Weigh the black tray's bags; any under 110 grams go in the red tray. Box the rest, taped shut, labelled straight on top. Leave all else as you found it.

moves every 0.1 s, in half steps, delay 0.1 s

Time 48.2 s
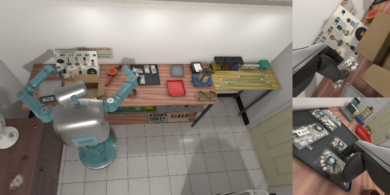C560 R512926547500600500600500506066t515506625i521587626m504587625e503846482 L338880517500600500470500405019t515473625i521440625m504438626e288849438

R507506501t500506500i500496500m500497500
R497508500
R493512499t500499500i500501500m500501500
R493510499i500502500
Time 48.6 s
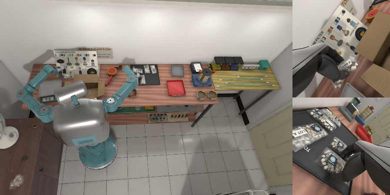C560 R514927547500600500600500506057t515511625i521583626m504584625e503847481 L338880517500600500470500405019t515473625i521440625m504438626e288849438

Rt500496500
Rt500497499
Rt500501500i500498500m500498501
Rt500508500i500492500m500492500
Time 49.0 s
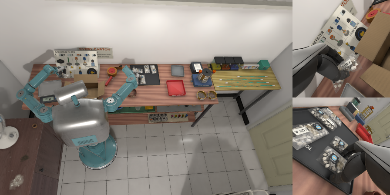C560 R513928547500600500600500506062t515508624i521585626m504586625e503847482 L338880517500600500470500405019t515473625i521440625m504438626e288849438

Rt500513500i500489500m500488500
Ri500488500m500488500
Rt500511500i500488500m500488500
Rt500510500i500487500m500488500
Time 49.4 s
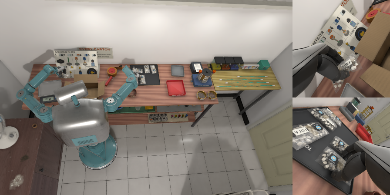C560 R513928547500600500600500506044t515517625i521576626m504575626e503847482 L338880517500600500470500405019t515473625i521440625m504438626e288849438

Rt500498500i500485500m500487500
Rt500501499i500491499m500493499
Rt500509499i500494498m500497499
Rt501514498i499495497m500499498
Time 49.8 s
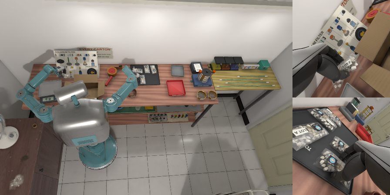C560 R513928547500600500600500506035t515515625i521565626m504565626e503847482 L338880517500600500470500405019t515473625i521440625m504438626e288849438

hold
hold
hold
Rt500507499i500498500
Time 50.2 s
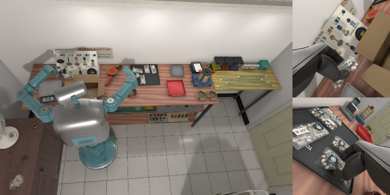C560 R513928547500600500600500506028t515522624i521563624m504565625e503847482 L338880517500600500470500405019t515473625i521440625m504438626e288849438

R500500500
R500486500
R498468499
R490450500500496500500t500506499i500496499m500498500
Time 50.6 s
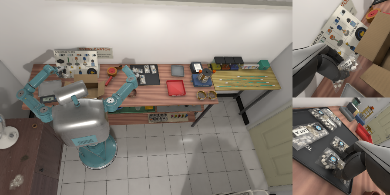C560 R513926547500600500600500506027t515523624i521564625m504565625e503847482 L338880517500600500470500405019t515473625i521440625m504438626e288849438

R477442500500492500500
R451448498500484500500t500506499
R427456496500474500500e506468499
R414460497500470500500
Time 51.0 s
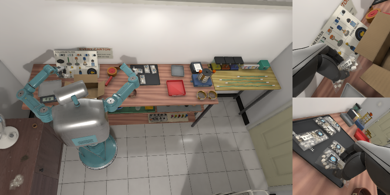C560 R505915547500600500599500515026t515524624i521563625m504565625e507841480 L338880517500600500470500405019t515473625i521440625m504438626e288848438

R411462497500470500500t500506499
R410462498500470500500
R410462498500468500500
R414464497499470502500
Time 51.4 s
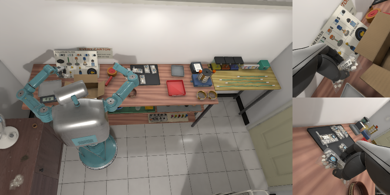C560 R486907546500600501593499537025t515524624i521563625m504565625e506836481 L338880517500600500470500405019t515473625i521440625m504438626e288848438

R421466497499474502500e479478514
R440474499500480500500
R460484499500486500500
R481492498
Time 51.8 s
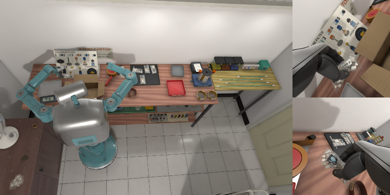C560 R472901546500600500585499553025t515524624i521563625m504565625e502833484 L338880517500600500470500405019t515473625i521440625m504438626e288848438

R493496499499498502500
hold
hold
hold
B500497498
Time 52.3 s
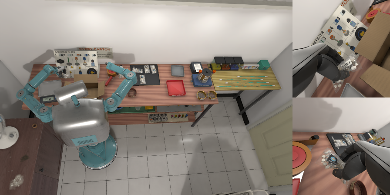C560 R470900546500600500584500554025t515524624i521563625m504565625e501832484 L338880517500600500470500405019t515473625i521440625m504438626e288848438

B501489490
B501477479
B501464469
B502454460
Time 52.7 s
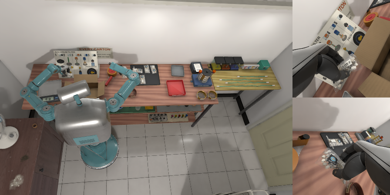C560 R483900544500600500586500551025t515524624i521563625m504565625e509832482 L350880522501600500466500406019t515473625i521440625m504438626e294848443

B502447453
B501441449
B501438446
B501438445
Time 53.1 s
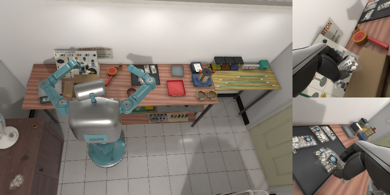C560 R529900537500600500593500537025t515524624i521563625m504565625e543832472 L394880534500600500452500412019t515473625i521440625m504438626e325848463

B501441447
R498498499 B501445452
B501452458
B501461465
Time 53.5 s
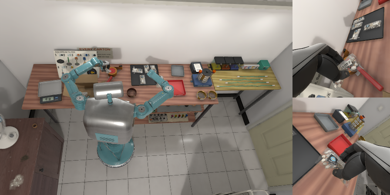C560 R577900521499600500598501522025t515524624i521563625m504565625e581832454 L443880540500600500439500421019t515473625i521440625m504438626e364848482

B501472474
B500484485
L494500501501500498500 B501494494
R494496501500500497500 B504493493
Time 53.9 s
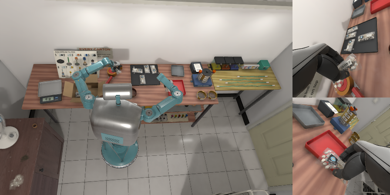C560 R596900511499600500599501515025t515524624i521563625m504565625e598832443 L464880540500600500433500426019t515473625i521440625m504438626e385848488

B509484484
B514472474
B519462464
B523453457
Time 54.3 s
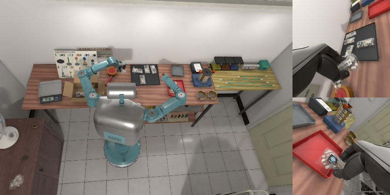C560 R611900507501600500600499509025t515524624i521563625m504565625e608832439 L481880543501600500429501430019t515473625i521440625m504438626e396848494

B525448452
B526445448
B527443447
B527444448
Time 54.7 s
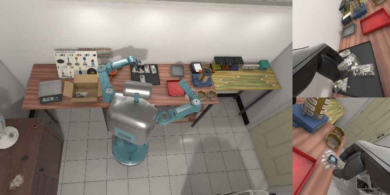C560 R652900490500600500600500494025t515524624i521563625m504565625e637832425 L529880546500600500419500441019t515473625i521440625m504438626e436848510

B525447450
B522453455
B519460462
B516468470
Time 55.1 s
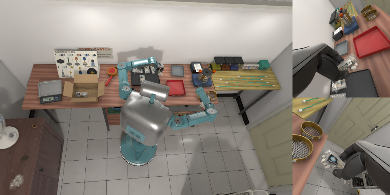C560 R686900471500600500598500480025t515524624i521563625m504565625e665832405 L572880542500600500412500453019t515473625i521440625m504438626e480848521

B512478479
B506489489
hold
hold
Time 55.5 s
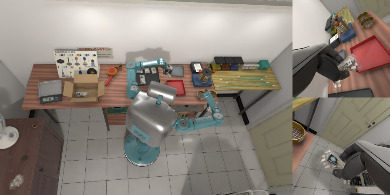C560 R702901459500600500596500473025t515524624i521563625m504565625e676832395 L593880538500600500409500459019t515473625i521440625m504438626e500848523

hold
hold
hold
hold
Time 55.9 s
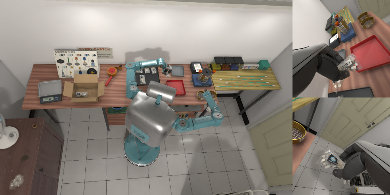C560 R701900459500600500596500474025t515524624i521563625m504565625e676832395 L592880538500600500409500459019t515473625i521440625m504438626e499848523

hold
hold
hold
R486498515500494500500 L511510493500496500500
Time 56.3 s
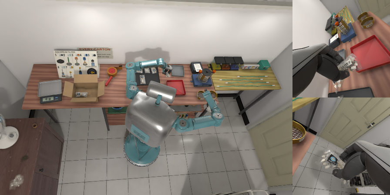C560 R701900459500600500596500474025t515524624i521563625m504565625e676832395 L592880538500600500409500459019t515473625i521440625m504438626e499848523

R470496532500484500500 L524524486500490500500
R452494552500474500500 L540542478500482500500
R441494566500468500500 L551556471500478500500
R432492574500466500500e486496547 L560562465500474500500
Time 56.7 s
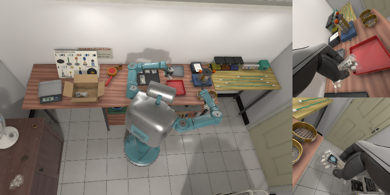C560 R694899467500600500599500487025t515524624i521563625m504565625e675832398 L598886535500600500413500451019t515473625i521440625m504438626e504851523

R431492576502464501500e482488552 L564564463500472500500
R432492574502464501500e481492551 L564566463500472500500
R436492569500466500500e481500544 L562566462501474498500
R450494555500474500500e482498539 L561568464500474500500
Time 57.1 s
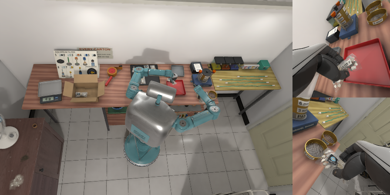C560 R679898483500600500599500513025t515524624i521563625m504565625e672831409 L612900527500600500425500434019t515473625i521440625m504438626e518859519

R465494539502482501500 L559568467500474500500
R482496519502490501500 L545572474503480500500
L526574482503490500500
L511566493
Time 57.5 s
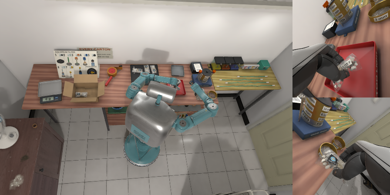C560 R673897490500600500597500524025t515524624i521563625m504565625e669831415 L623915521500600500436500423019t515473625i521440625m504438626e533866511

L501554498
L500542500
L500530500
L499516502t500497499i500499500m500498499
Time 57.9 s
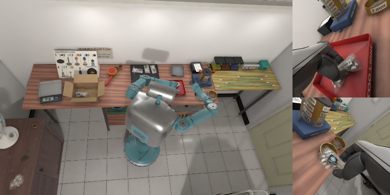C560 R673897490500600500597500524025t515524624i521563625m504565625e669831415 L623926521500600500436500423019t515473625i521440625m504438626e534872507

Lt500507500i500487501m500487500
L497502500t500514500i500480500m500483500
Lt500514500i500482499m500483500
R500500500 Lt500511499i500486498m500490499
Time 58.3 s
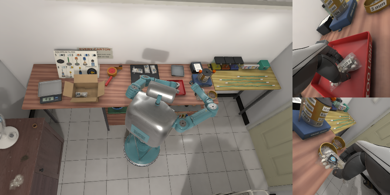C560 R673897490500600500597500524025t515524624i521563625m504565625e669831415 L623927521500600501436500423043t515482625i521425626m504425626e534872506

Lt500504499i500493499
Li500499500
Lt500499500i500502500
hold
Li500502500m500501500
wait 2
R489500511500494500500 L500480500e501486508
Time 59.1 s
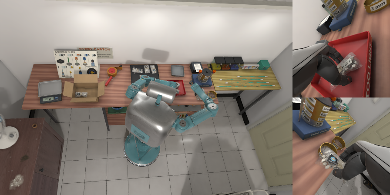C560 R673897490500600500597500524025t515524624i521563625m504565625e669831415 L623928521500600500436500423055t515488624i521418625m504418625e534872506

R475502526500488500500 L500458500t500503500i500497500m500497500e499478514
R458502544500480500500 L489436504t500507500i500492500m500492500e490472523
R446502557500474500500 L474428508499504502500
R437502565500468500500 L444446520500514500500
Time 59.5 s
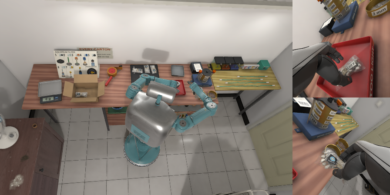C560 R670898493500600500595500530025t515524624i521563625m504565625e667831418 L623922521500600500436500423058t515490624i521417625m504417625e533869509

R433504570500466500500 L415476528500522500500
R432504571500466500500 L401494532497526500500
R433504570501468498500e458506551 L399500533497526500500
R434504568503468500500e456504547 L400504531500526500500e387478518
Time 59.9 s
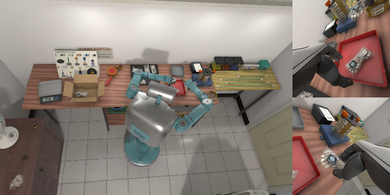C560 R654898509500600499584501554025t515524624i521563625m504565625e660833429 L607912526500600500426500432069t515495624i521411625m504411625e515866517

R434504568502466501500e453506544 L400502531500526500500e387470511
R437504565500468500500 L400500534499524502500
R442504559500472500500 L399502533499524502500
R456502547502478501500 L400504531500526500500
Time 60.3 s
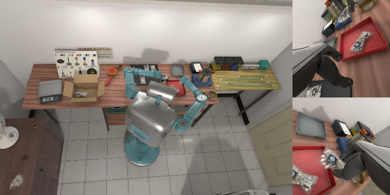C560 R640900523500600500569500572025t515524624i521563625m504565625e650835438 L585913533500600500415500447069t515495624i521411625m504411625e491860519

R470500532503484500500 L400504531500526500500
R486500515 L401502532499524502500
R495500504500498500500 L400502534499524502500
L400502534500526500500
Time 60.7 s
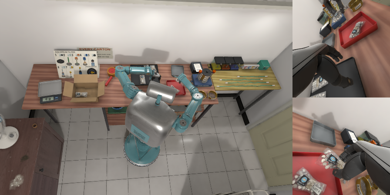C560 R633900530500600500560500580025t515524624i521563625m504565625e643837443 L564913539500600500407500464069t515495624i521411625m504411625e472853515

L401502532500526500500
L404502529500524500500
L412502528500524500500
L432502523500520500500
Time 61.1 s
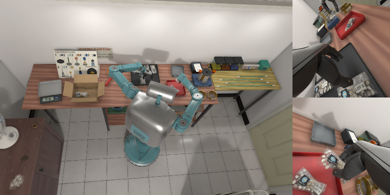C560 R633900530500600500560500580025t515524624i521563625m504565625e643837443 L543914546500600500402500481069t515495624i521411625m504411625e459846509

L452502516499514502500
L477500507
hold
L498500499
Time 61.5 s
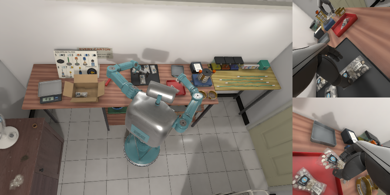C560 R633900530500600500560500580025t515524624i521563625m504565625e643837443 L532914550500600500400500492069t515495624i521411625m504411625e456844506

hold
hold
hold
L502516501500498500500
L502532501500496500500
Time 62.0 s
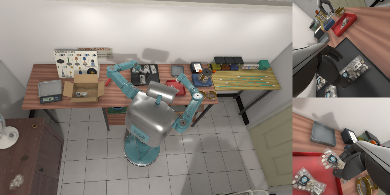C560 R633900530500600500560500580025t515524624i521563625m504565625e643837443 L532914549500600500400500491069t515495624i521411625m504411625e456844506

L500540500500494500500
L500538500
L500536500
L500532500
